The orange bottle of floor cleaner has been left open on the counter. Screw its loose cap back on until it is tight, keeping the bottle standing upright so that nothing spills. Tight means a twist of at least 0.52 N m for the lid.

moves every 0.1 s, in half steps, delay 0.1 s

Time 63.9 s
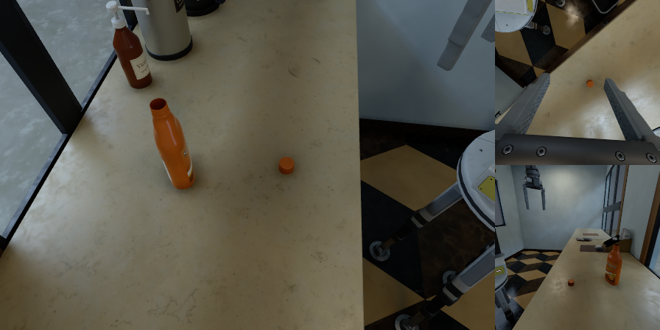C556 R567573340500600500419500442080e649528355

hold
R494502501
R485506504500500502500
R468512509499498506500
R451516515499496508500
R428524521498494510500
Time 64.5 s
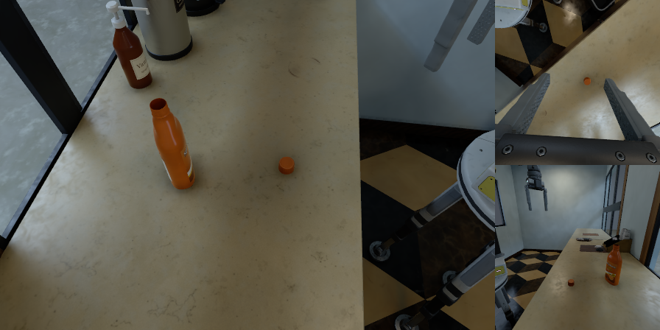C556 R562575342497600500419498441080e647528354

R409532526500492514500
R398538530501490516500
R389540533501488518500
R385542532503484521500
R387540533504482523500
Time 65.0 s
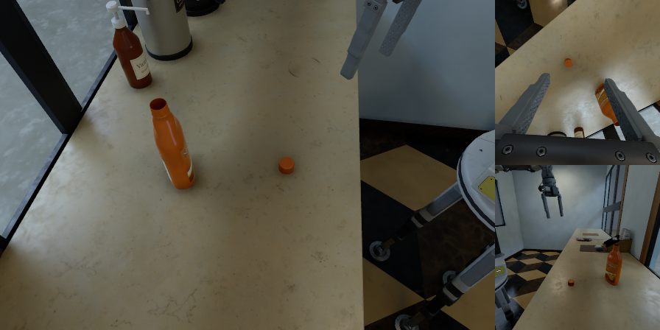C556 R536584349484599499426487434080e632532352

R388540531504482523500
R388540531506482523500
R386540530508478524500
R386540530510476526500
R386542530514474528500
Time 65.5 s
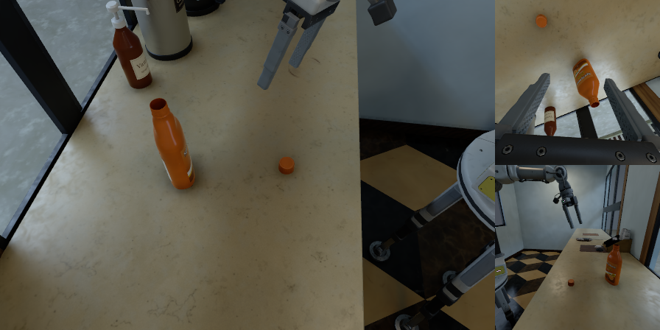C556 R502596358463593499446478419080e611544354

R388542527517472531500
R386542527521470532500
R388540527523468534500
R400538521527466535500
R419532515529468535500
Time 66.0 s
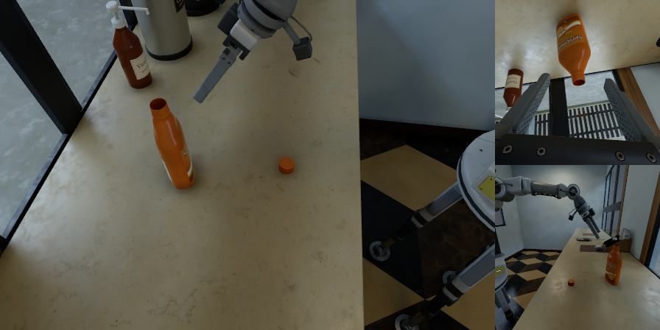C556 R476607364440580502473482405080e600553357

R436526508528474531500
R455520505523478524500
R471512502517484519500
R484508501512490512500
hold
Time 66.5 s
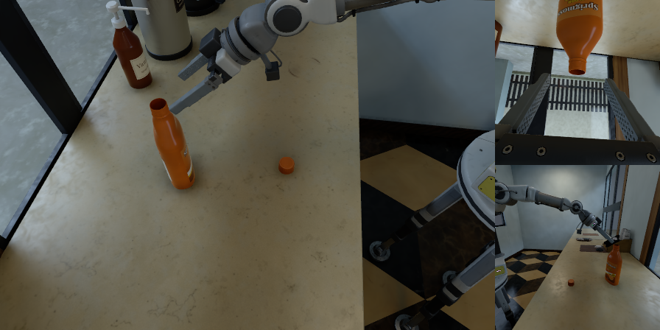C556 R463612366423564503495498400080e596558360

R496502499502498502500
R500498500
hold
hold
hold
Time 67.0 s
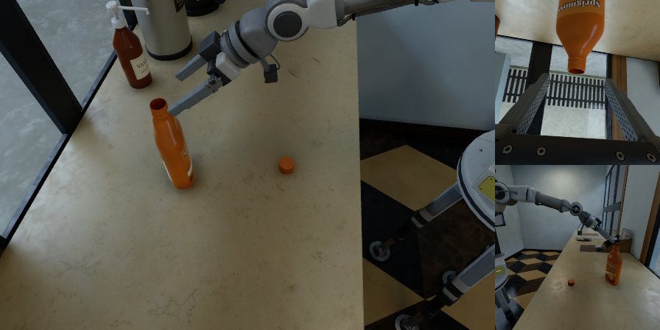C556 R462613366422563502497500400080e596558360

R494506501500500500484
R486514502
R471528504500502500500
R461536504
R455540503
R457538505500500500492
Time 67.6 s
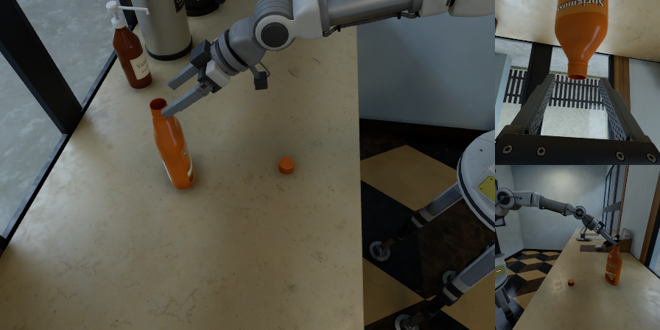C556 R456618366422563503496500400064e590565360

R465528503
R480518501
R492506501
hold
hold
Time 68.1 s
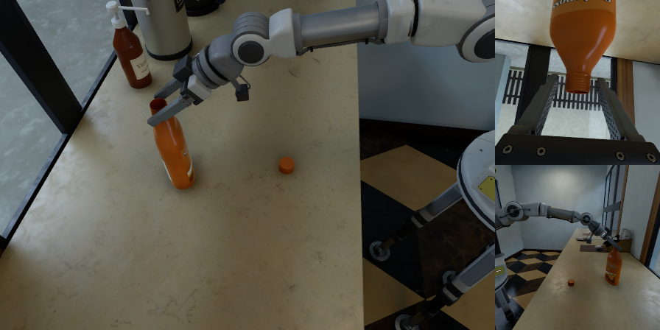C556 R449624367422563503496500400056e583577361

R500500500500500500460
R500500500500500500460
R500500500500500500460
R500500500500500500467
hold
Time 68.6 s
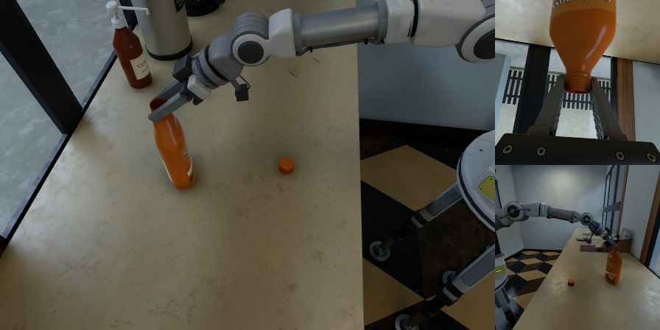C556 R449624367422563503496500400033e583577361

hold
hold
hold
hold
hold
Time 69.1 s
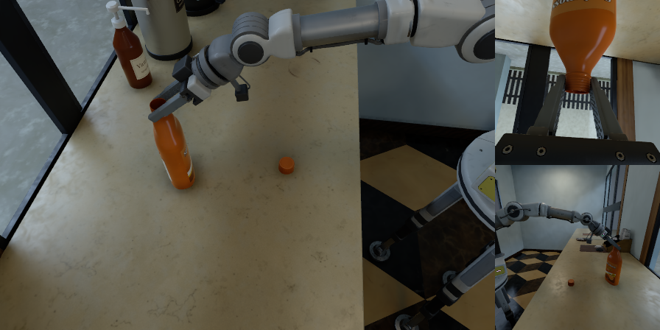C556 R449624367422563503496500400033e583577361

hold
R500494500
R502488498
R515482494
R528478486500498502500
R542476478500496502500
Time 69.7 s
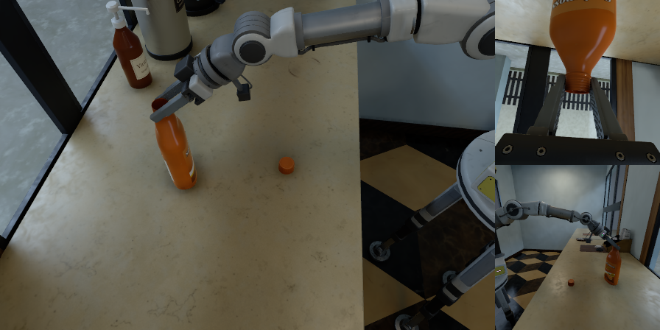C556 R451623366423563503496500400033e584575361

R553482472500496500500
R568484468500496500500
R576486466500494500500
R579490464500494500500
R579494460500494500500
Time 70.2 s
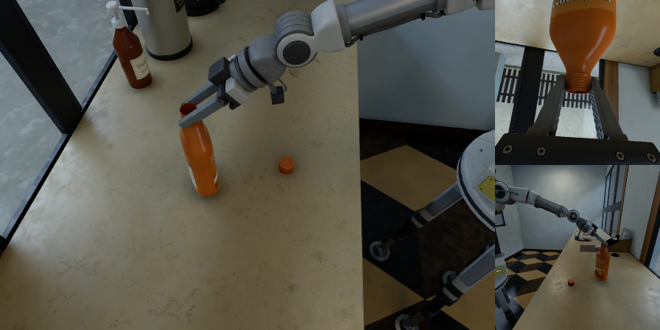C556 R467621359422563500501500400033e597557359

R582494458500494500500
R581498462500494498500
R579498464500494500500
R575500463500494500500
R570500467500494500500
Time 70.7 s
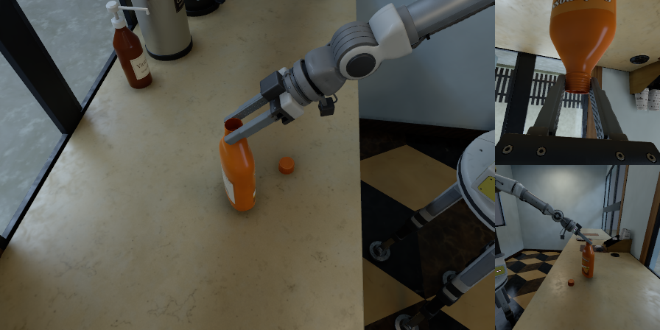C556 R490621347422563495507500400033e615541355

R559504473500496500500
R546506479500496500500
R535510483
R520510491500498500500
R509510495
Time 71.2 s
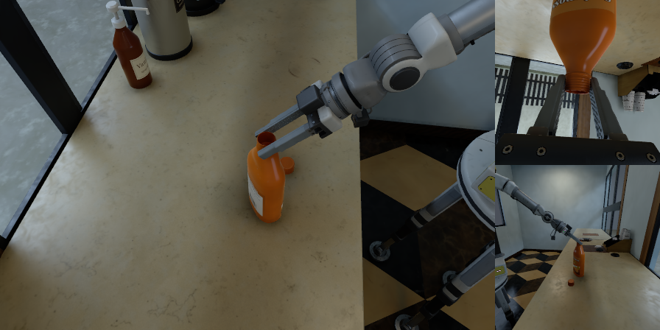C556 R501624342423563492510500401033e622537354

hold
R500508500500500500533
R500506502
R500504500
hold
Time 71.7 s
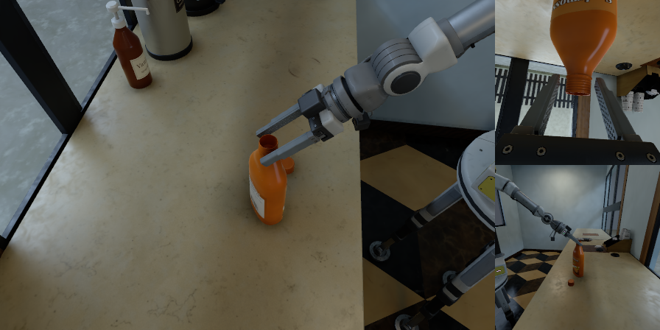C556 R501625342423563492510500401065e621537354

hold
hold
hold
hold
hold
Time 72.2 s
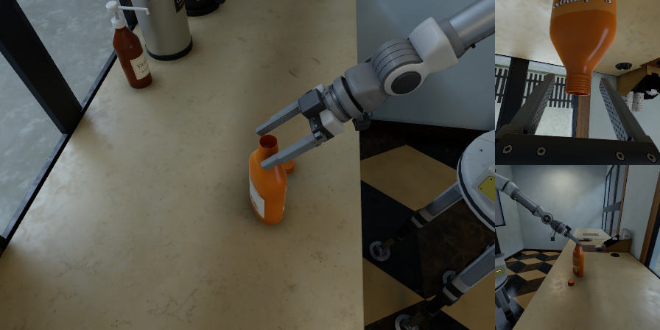C556 R501625342423563492510500401066e621537354

R510494502500500500497
R522486503500500498500
R539476508502500490500
R555472513507496481500
R562478520519486473500e544480503
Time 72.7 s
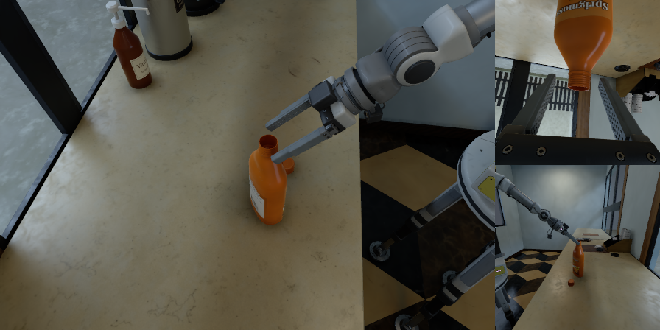C556 R507621343426567493510501401063e626535355

R558494527529474470500
R545516534533466469500
R536534544534464467500
R525558546530462464500
R513572547528462464500
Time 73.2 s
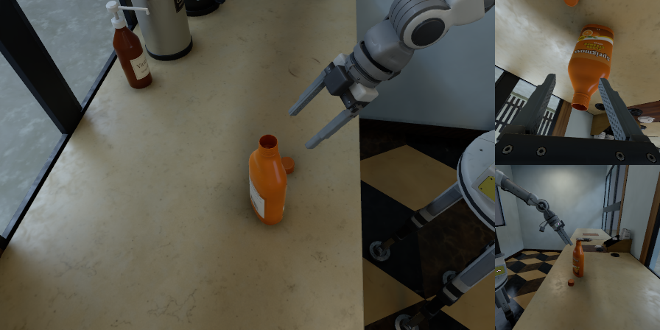C556 R520624353449586497539521410063e631533358

R504584549524460463500
R496592548520456463500
R493596545514456464500
R490596539510456465500
R491590533505454466500
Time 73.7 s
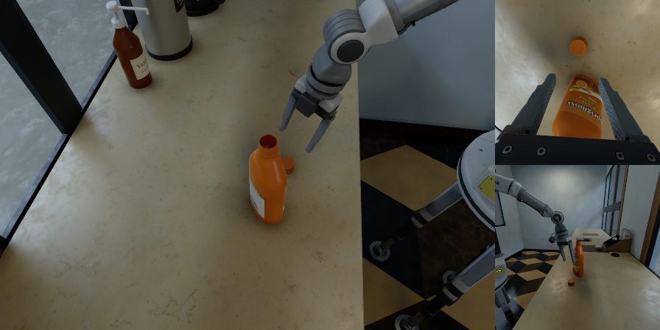C556 R520648365481598500576515437063e611544364

R494584527503454470500e426578523
R493566517501460480500
R495550507502466490500
R497532506500474498500
R498518502500484502500
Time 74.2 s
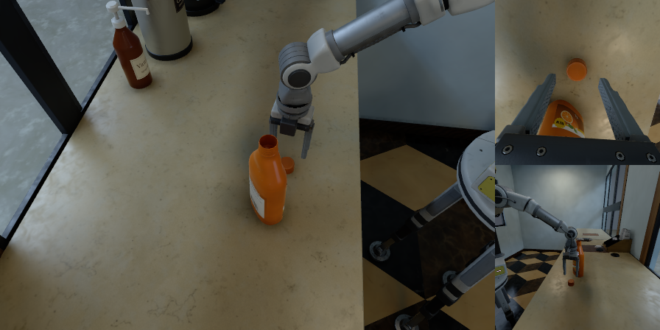C556 R518666370501600500595499470063e594562370

R500508500500492502500
hold
R500500500
hold
hold
R500506500
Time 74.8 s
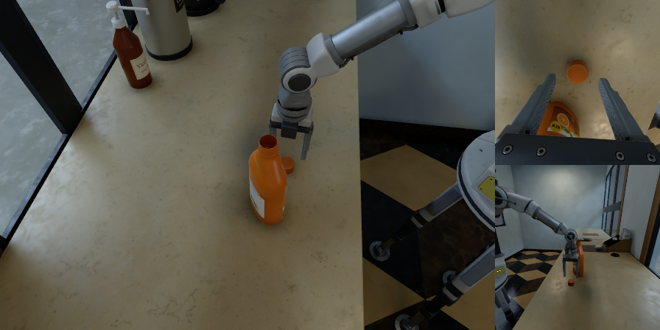C556 R518668370500600500597500475063e593563371

R500514500
R498528498
R499538496
R498542498
R500542498502500498495
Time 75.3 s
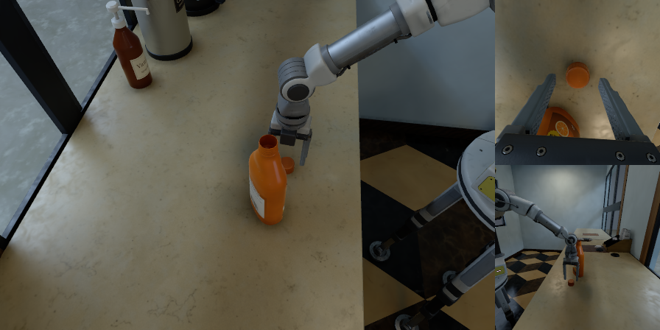C556 R518676370500600500597500475063e590567371

R500532500
R500520498500500500500
R500508500
hold
hold
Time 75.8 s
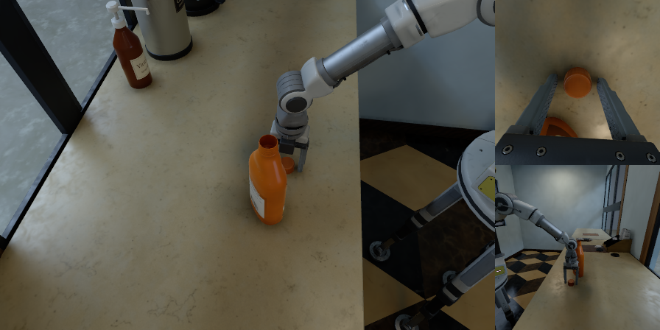C556 R518680370500600500597500475058e589569371

R500500500500500500460
R500500500500500500460
R500500500500500500460
R500500500500500500460
R500500500500500500490
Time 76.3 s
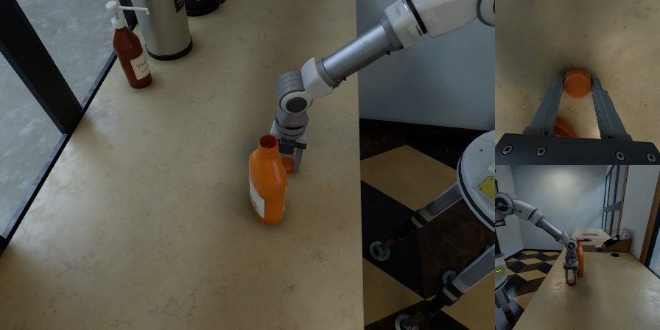C556 R518680370500600500597500475038e589569371

R500500500500500500490
R500500500500500500490
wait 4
R500488500
R500474500500496500500
R498450500500484500500
R498428498500470500500
R499404494500458500500
R498386489500450500500
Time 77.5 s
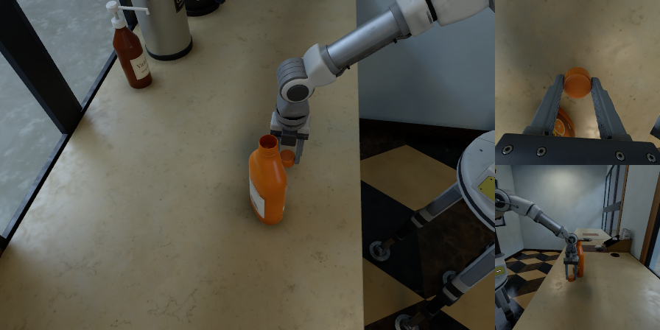C556 R518671369500600500599500487038e592564372

R496376485504444501500
R497378483508444501500
R495380479514442502500
R492390472515442504500
R491402466513442506500
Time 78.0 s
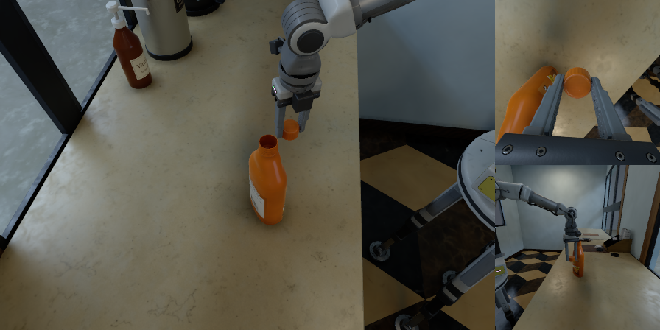C556 R517639365497600506593500536038e601554370

R490414464513442508500
R488430458513442510500
R487444451510442512500
R486460447508444511500
R486476445506446511500
